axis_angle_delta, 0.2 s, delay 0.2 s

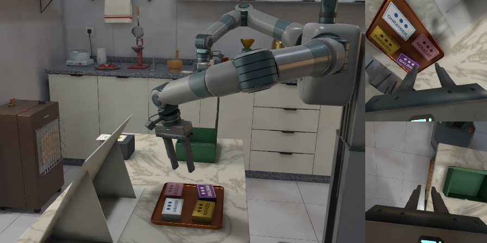R 552 -257 202, 0 0 -100, -6 100 0, 35. L 534 385 91, -22 -14 -97, 87 -48 -13, 59. Base. Camera 341 1572 595, 16 -95 -28, -99 -17 2

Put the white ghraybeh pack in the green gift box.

right position: -0.1 0.0 0.0; rotation: -0.93 -0.36 -0.01 0.1
left position: 0.2 11.9 -0.5; rotation: 0.33 -0.28 0.90 26.9; gripper: 6.8
base: 0.0 0.0 0.0
